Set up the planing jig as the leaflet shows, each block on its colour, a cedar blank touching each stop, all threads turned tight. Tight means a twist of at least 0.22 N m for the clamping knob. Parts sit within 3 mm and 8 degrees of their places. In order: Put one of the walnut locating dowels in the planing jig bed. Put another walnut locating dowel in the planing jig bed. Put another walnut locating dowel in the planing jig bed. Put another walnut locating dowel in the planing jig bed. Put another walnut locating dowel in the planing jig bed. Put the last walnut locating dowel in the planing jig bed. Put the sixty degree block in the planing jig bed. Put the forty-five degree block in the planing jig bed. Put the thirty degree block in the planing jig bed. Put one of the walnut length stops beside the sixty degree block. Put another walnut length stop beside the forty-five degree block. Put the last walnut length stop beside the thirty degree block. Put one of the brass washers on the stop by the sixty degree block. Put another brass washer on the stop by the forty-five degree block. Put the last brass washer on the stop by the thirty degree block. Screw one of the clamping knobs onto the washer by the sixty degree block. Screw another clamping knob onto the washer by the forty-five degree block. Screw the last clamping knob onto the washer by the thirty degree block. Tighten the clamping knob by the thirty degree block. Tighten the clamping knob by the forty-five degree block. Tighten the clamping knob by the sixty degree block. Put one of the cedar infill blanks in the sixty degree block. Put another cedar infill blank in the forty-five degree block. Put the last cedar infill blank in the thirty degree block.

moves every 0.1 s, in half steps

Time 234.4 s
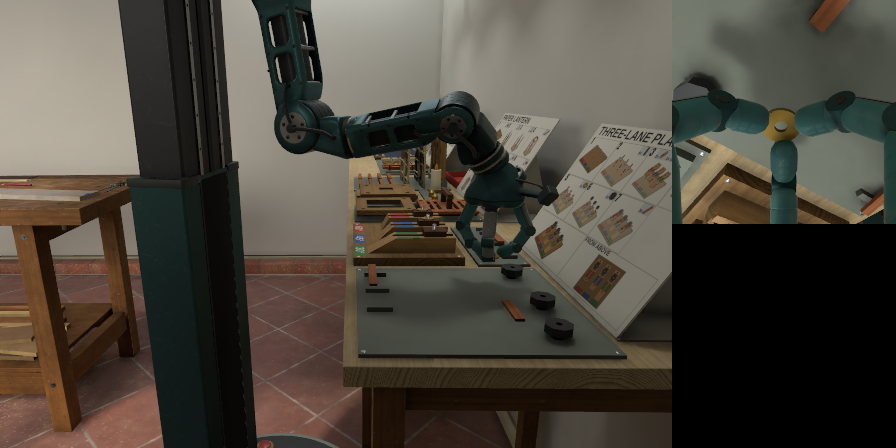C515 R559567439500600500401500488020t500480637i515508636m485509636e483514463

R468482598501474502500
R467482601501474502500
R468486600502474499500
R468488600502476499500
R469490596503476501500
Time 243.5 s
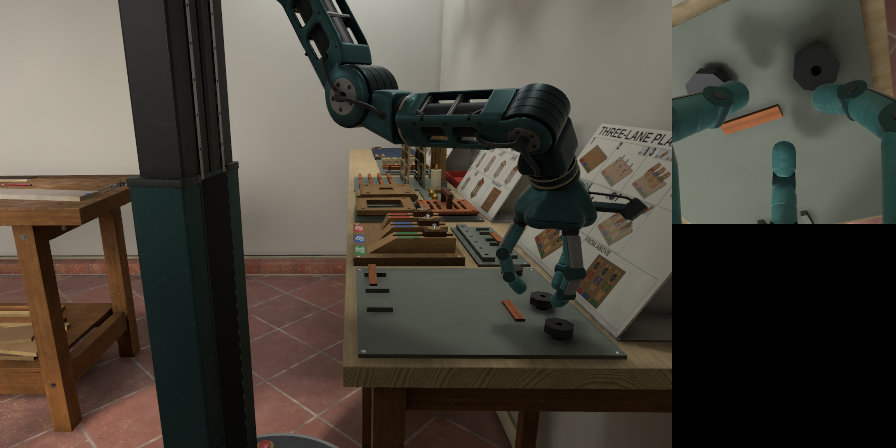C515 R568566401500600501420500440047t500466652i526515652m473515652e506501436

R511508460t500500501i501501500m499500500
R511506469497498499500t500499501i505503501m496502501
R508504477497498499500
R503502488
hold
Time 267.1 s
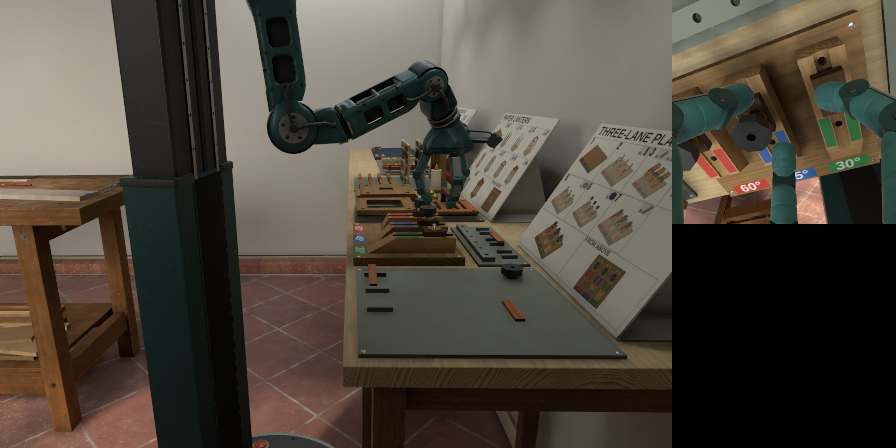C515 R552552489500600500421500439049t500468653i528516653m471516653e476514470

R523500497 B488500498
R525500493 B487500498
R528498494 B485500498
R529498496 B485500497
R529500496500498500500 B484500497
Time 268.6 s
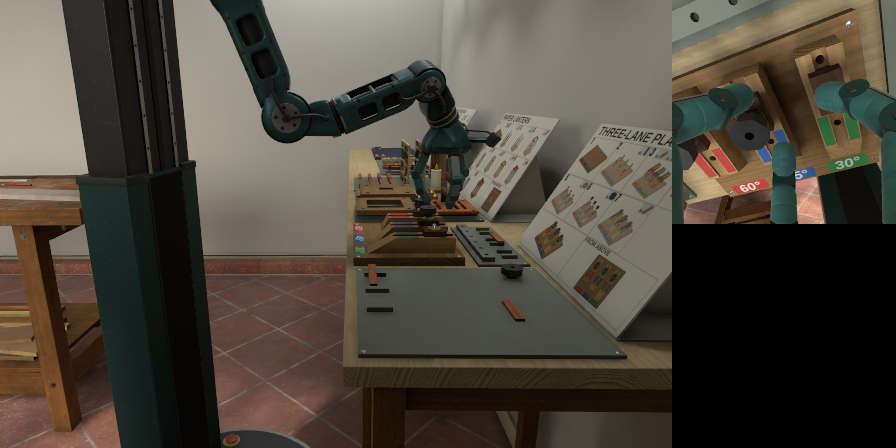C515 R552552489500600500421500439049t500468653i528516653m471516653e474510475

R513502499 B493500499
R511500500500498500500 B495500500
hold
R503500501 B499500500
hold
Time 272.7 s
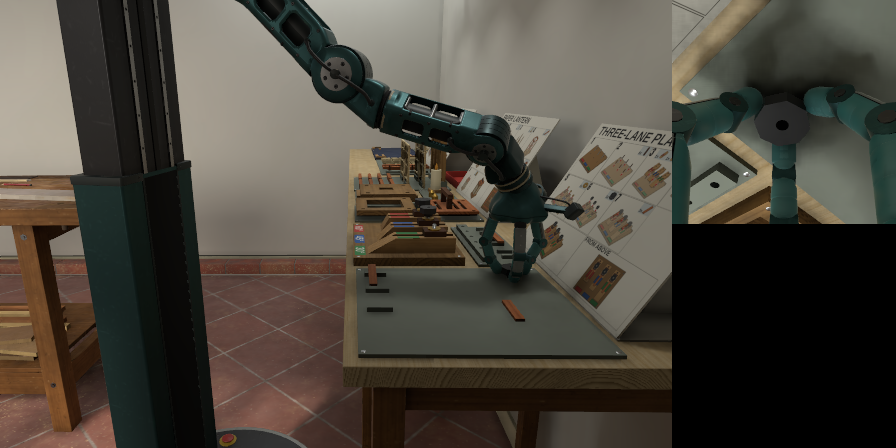C515 R574577448500600500405500469033t500475653i521512654m479512654e499492459

Rt500505498i493496496m507496496
Rt500508496i489494494m511494494
hold
hold
Rm510494496
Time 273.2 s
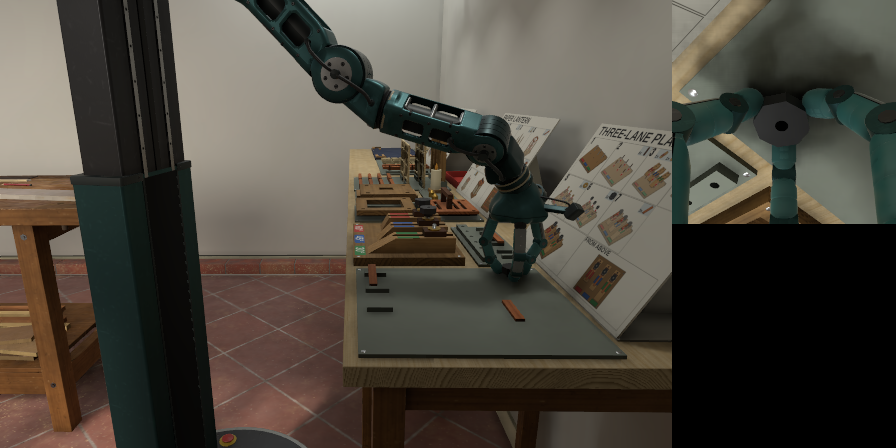C515 R574577448500600500405500469031t500475652i520512652m480512652e499492459

Ri490494496
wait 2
R500488500500496500500
R499476503500492500500
R493470508500480500500
R485466516500470500500
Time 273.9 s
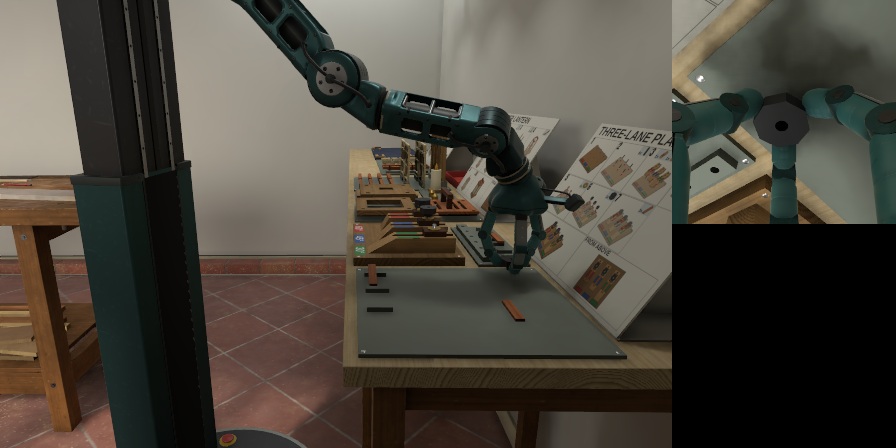C515 R574573449500600500408500462031t500475652i520512652m480512652e497494459

R479470523500464500500
R477474526500464500500
R476476529501464502500
R476478529501464502500
R476480529501464502500
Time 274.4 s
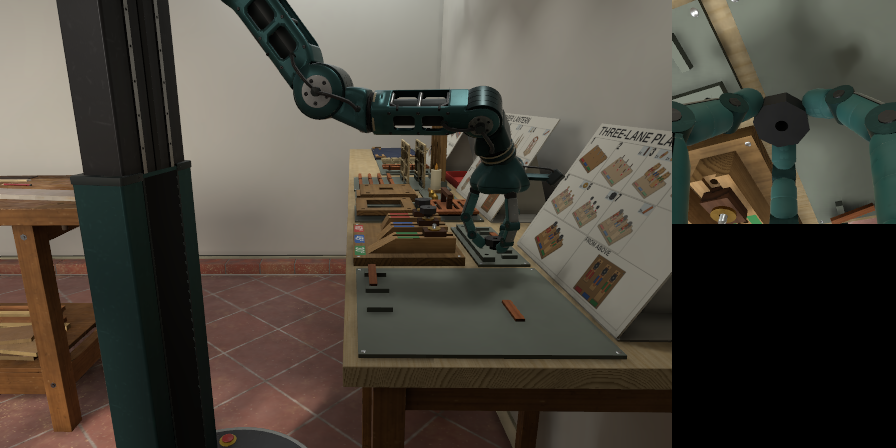C515 R567565456501600500426500433031t500475652i520512652m480512652e491499461

R473484528501464502500
R474484529500464500500
R474484529500464500500
R472486530501464502500
R472486530501466502500
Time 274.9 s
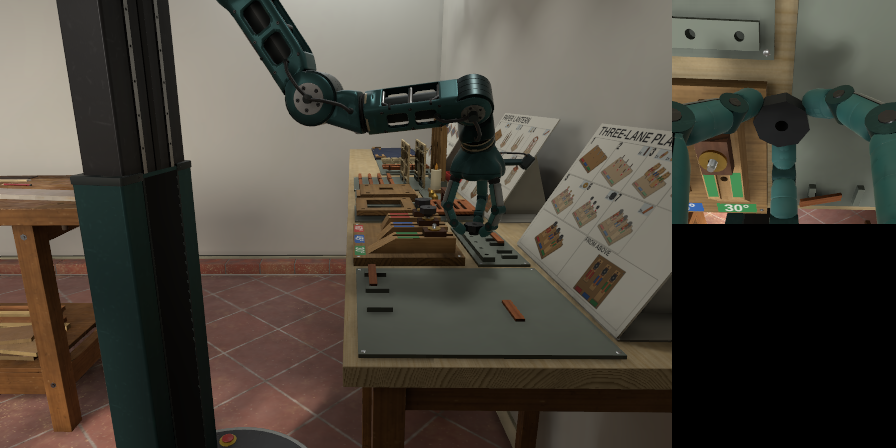C515 R560561464501600500454500411031t500475652i520512652m480512652e487502464

R472488530501466502500
R473488532501464502500
R473488532500464500500
R472490530500464500500
R470494531501464502500
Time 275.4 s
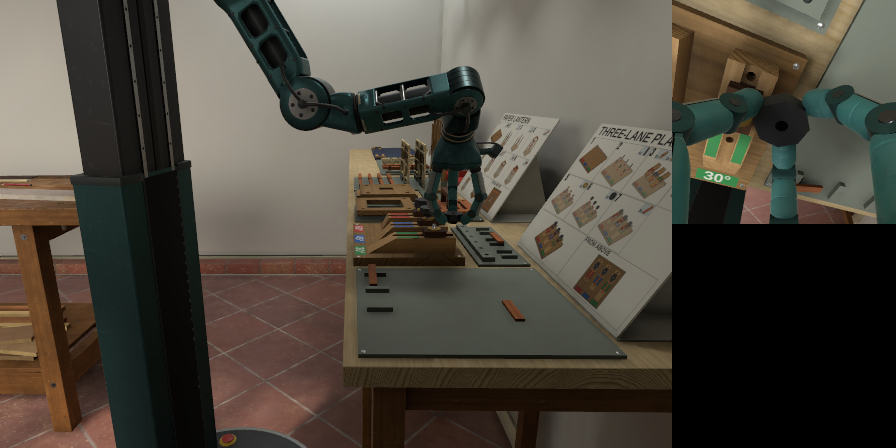C515 R552557472501600500486500401031t500475652i520512652m480512652e484504467

R473496532501466502500
R476502529501468502500
R478506523501470502500
R486506513500482500500
hold
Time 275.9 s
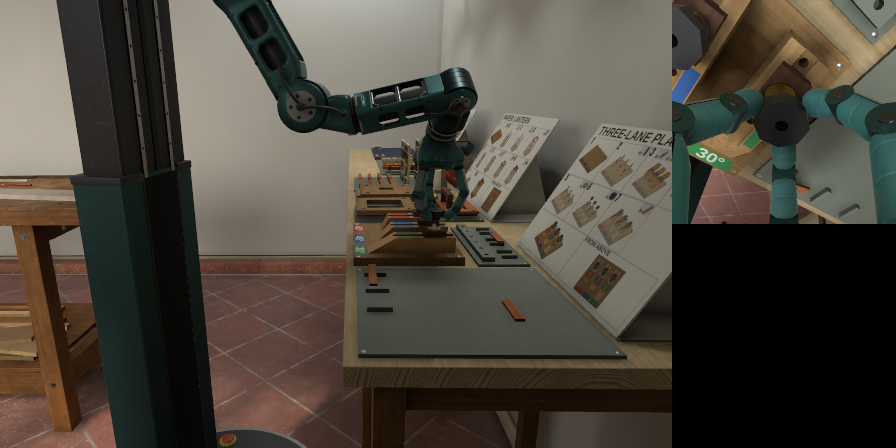C515 R546558479500600500514500401031t500475652i520512652m480512652e482505469

R500500500t500508497i491493496m509493496
R502498499501500502500
Ri491493496m509493496
R500500500i491493496m509493496
Ri491493496m509493496
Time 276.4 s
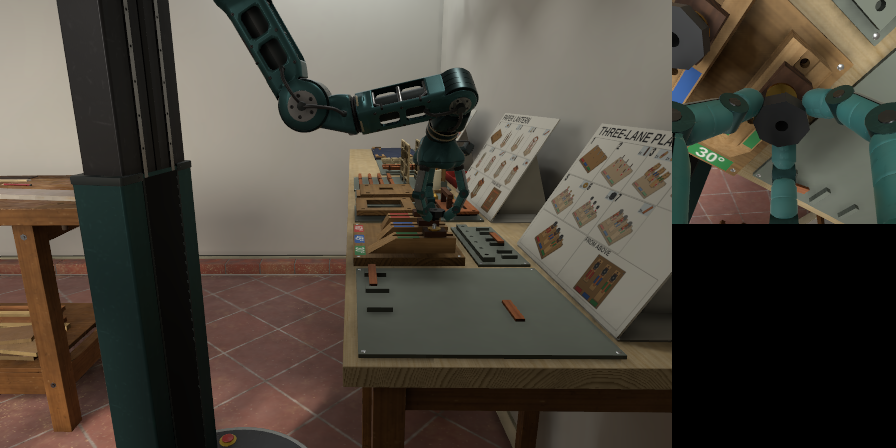C515 R546558479500600500514500401031t500475652i520512652m480512652e483505469

Ri491493496m509493496
R500502500501500497500i491493496m509493496
R498506501505500496500i491493496m509493496
R498508501i491493496m509493496
R500508500i491493496m509493496
R500508500i491493496m509493496
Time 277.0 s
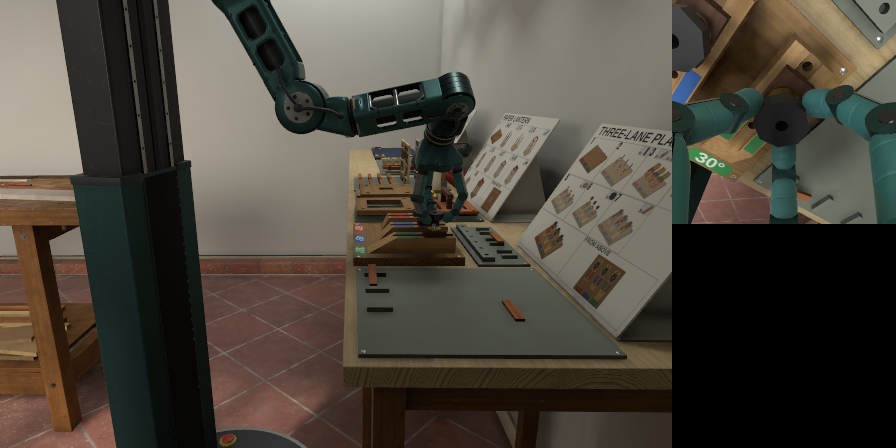C515 R545559479502600502514502401031t500475652i520512652m480512652e482505469

R500506500i491493496m509493496
R500506500i491493496m509493496
R500506500i491493496m509493496
Ri491493496m509493496
R501502502502500499500i491493496m509493496
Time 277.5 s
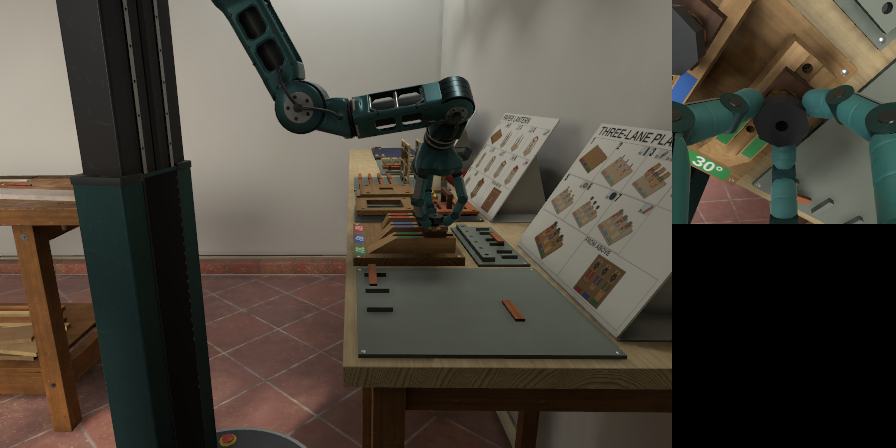C515 R545561479502600502514502401031t500475652i520512653m480512652e482505469

Ri491493496m509493496
Ri491493496m509493496
Ri491493496m509493496
R501500502500516500500i491493496m509493496
R501500502500542500500i491493496m509493496
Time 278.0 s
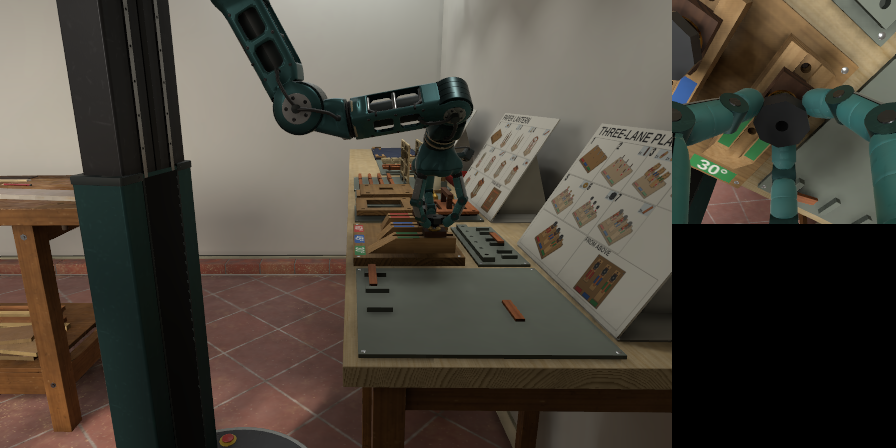C515 R545561479502600503505502400031t500475652i520512652m480512652e481506469

R499500503499558498500i491493496m509493496
R499500503499564498500i491493496m509493496
R499500503500566500500i491493496m509493496
R499500503502566499500i491493496m509493496
R499500503501564497500i491493496m509493496
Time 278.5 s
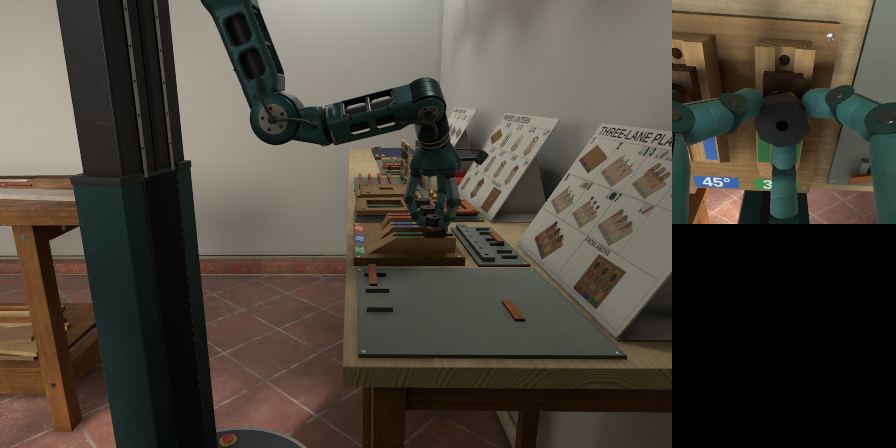C515 R545561479503600501447502415031t500475652i520512653m480512652e470510471

R499500503499564498500i491493496m509493496
R499500503500566500500i491493496m509493496
R499500503500566500500i491493496m508493496
R499500503499566498500i491492495m508493496
R499500503499566498500i491492495m508493496
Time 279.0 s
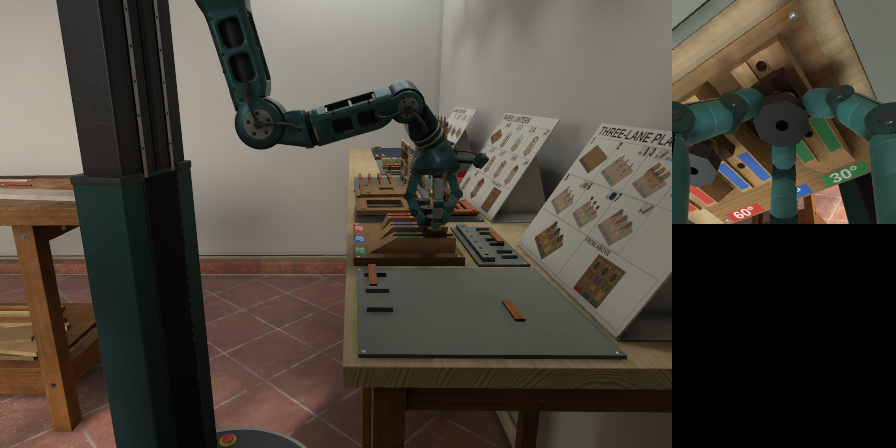C515 R545561479503600499408502462031t500475652i520512653m480512652e462512474

R501500502499550498500i491492495m508493496
R501500502500524500500i491493496m508493496
R501500502500506500500i491493496m508493496
Ri491492496m508493497
Ri491492496m508493497
Rt500504498i495496498m504496498
Rt500501500i499500500m500500499
Rt500499500i501500500m499500500
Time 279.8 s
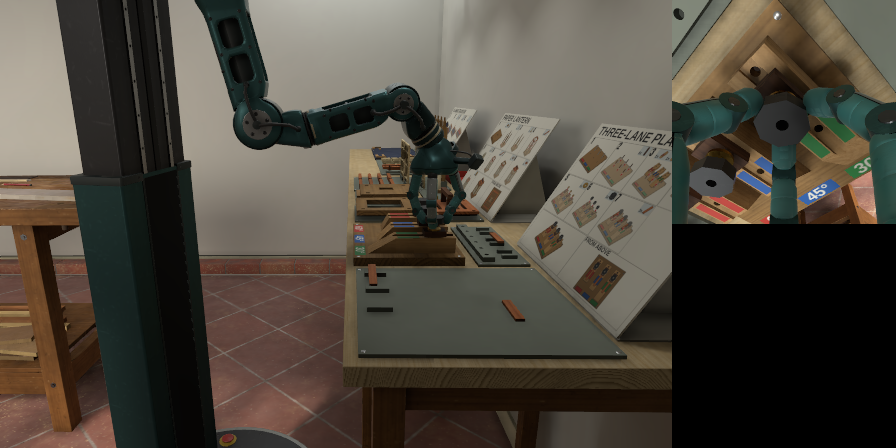C515 R545561479503600498403502478034t500474652i521512653m479512652e461513474

Rt500498500i501501500m499501500
Rt500498500i502501500m498501500
Rt500497500i502501500m498501500
Rt500495500i507504499m494503500
Ri506503499
Ri504502499
hold
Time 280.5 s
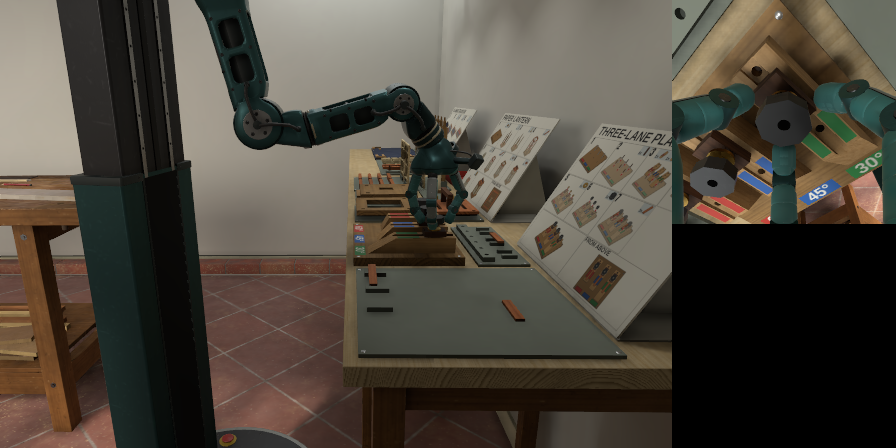C515 R545561480503600498403503478047t500468652i528516652m473516652e461513474

hold
hold
R499490498
R498474495500502500500
R498464477500504500500
R496462447501508502500
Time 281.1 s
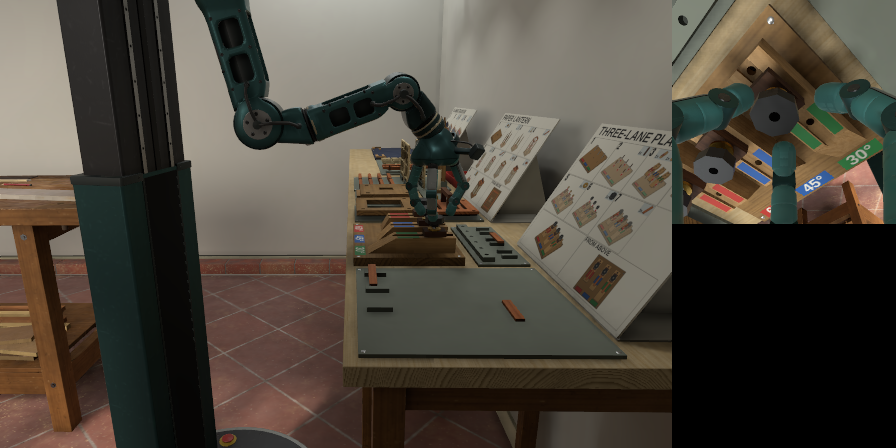C515 R545555476503600498402503480048t500468652i528516652m472516652e461513474

R491466423501512502500
R490474410501512502500
R490482406501512502500
R490488406501512502500
R490492406501512502500
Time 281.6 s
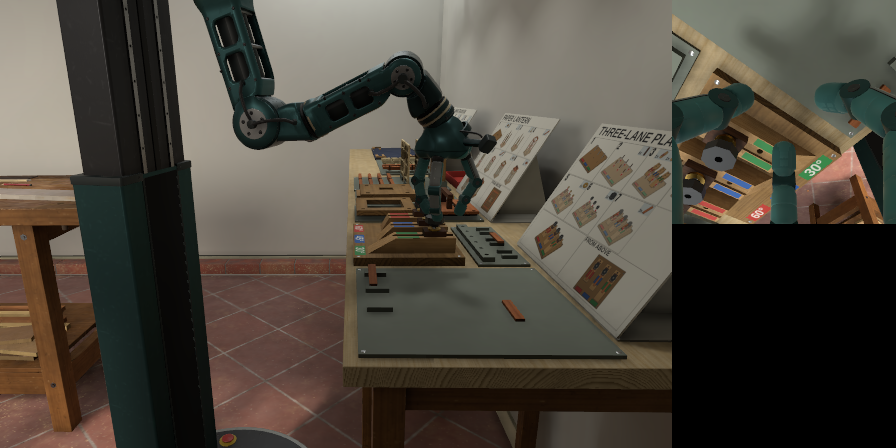C515 R542550451502600500400501492048t500468652i528516652m472516652e463512469

R489492404499512503500
R489492408499512503500
R490496415501512502500
R492498429500510500500
R494498448498506501500
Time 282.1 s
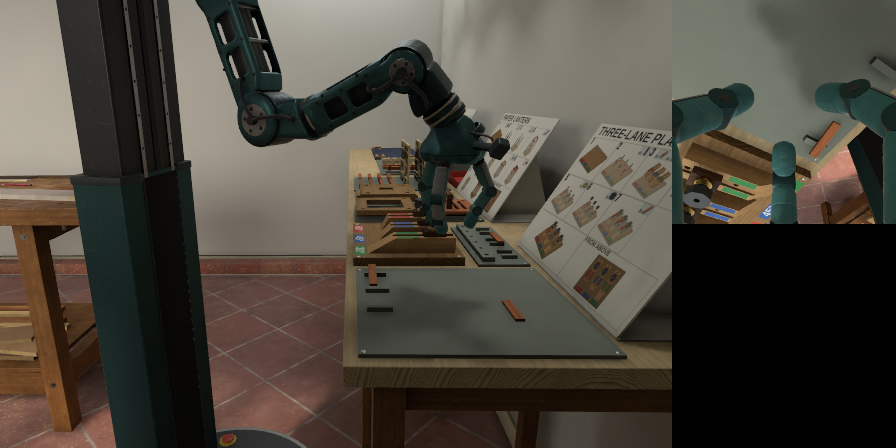C515 R540548428500600500400500502048t500468652i528516652m472516652e467510461

R498498470498504501500
R500500489
hold
hold
B499500500
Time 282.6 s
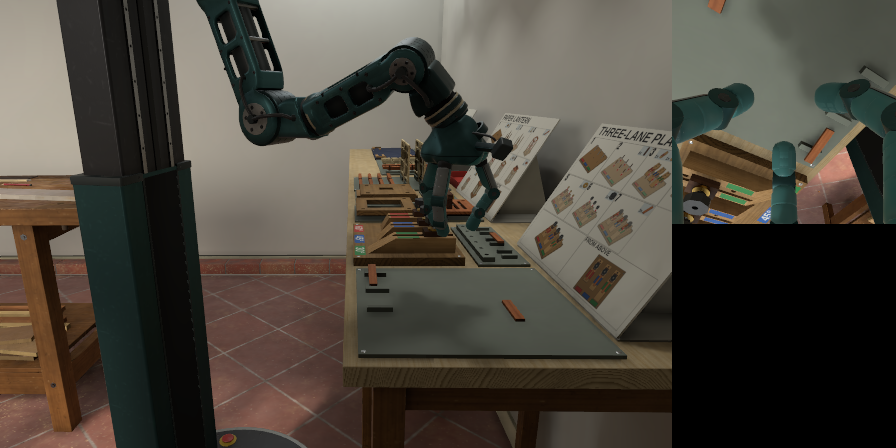C515 R540548425500600500400500503048t500468652i528516652m472516652e468509459

B493500499
B482500497
B469500495
B457500493
B448500491
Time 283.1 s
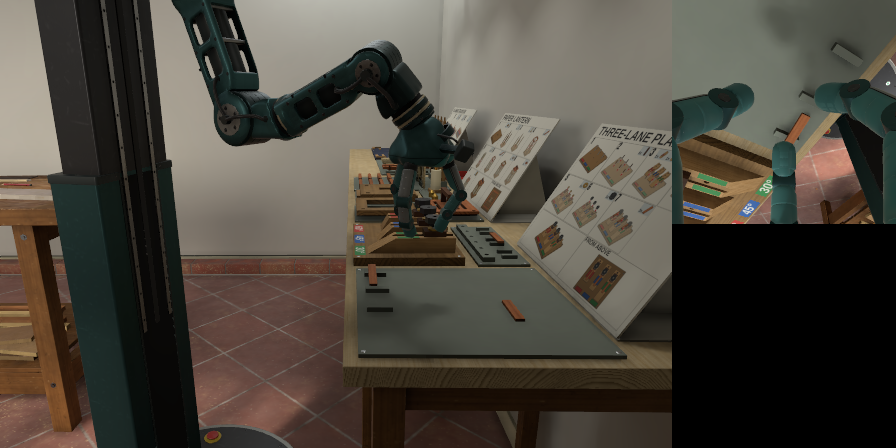C515 R524549427499600500400500505048t500468652i528516652m472516652e455509462

B442501490
B439501489
B438501491
B441501491
B446501492
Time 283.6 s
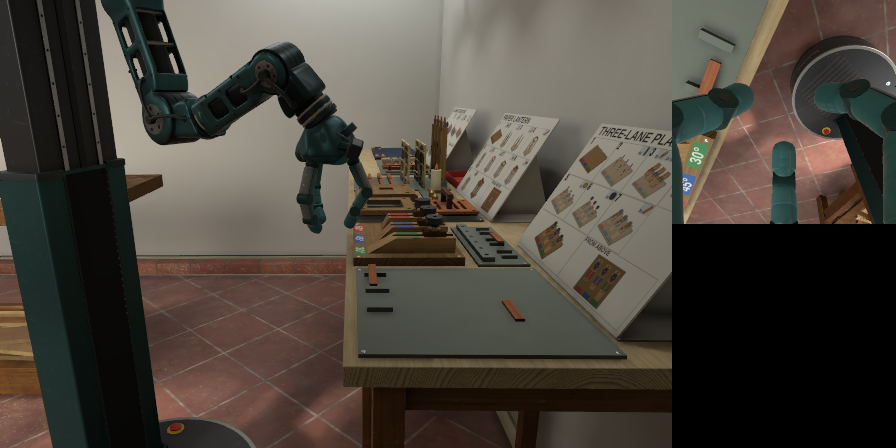C515 R489548432500600500400500509048t500468652i528516652m472516652e423510469

B453500494
B464500495
B476500495
B489500498
B500500505
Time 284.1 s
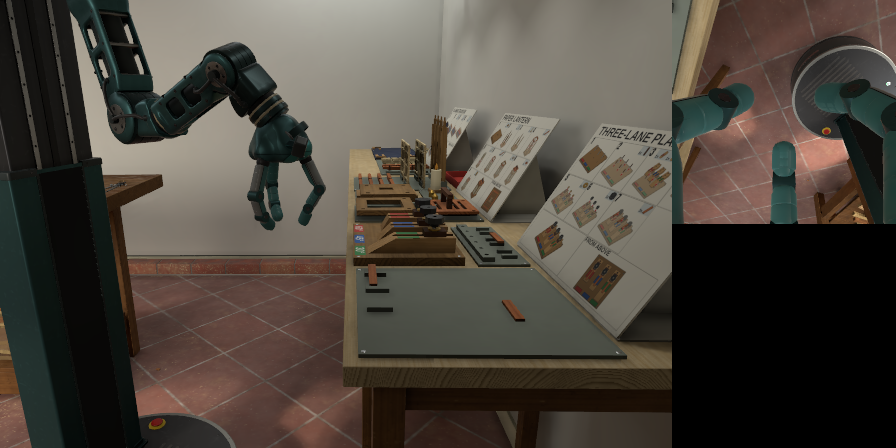C515 R474548435500600500401501510048t500468652i528516652m472516652e406510474

B506500514
B510500526
R501500502 B514501539
B517501549
B519501557
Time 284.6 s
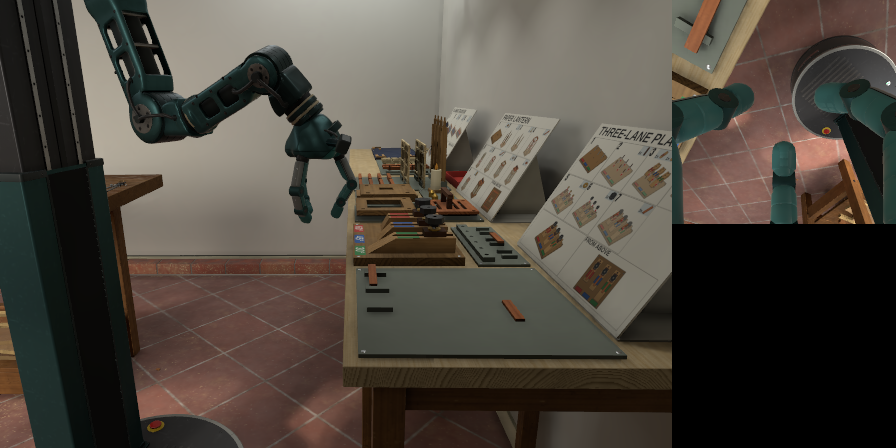C515 R489548449500600500400500496048t500468652i528516652m472516652e414510477

B522501564
R503502501 B525502570
B526502574
R503500503 B526502574
B526502574
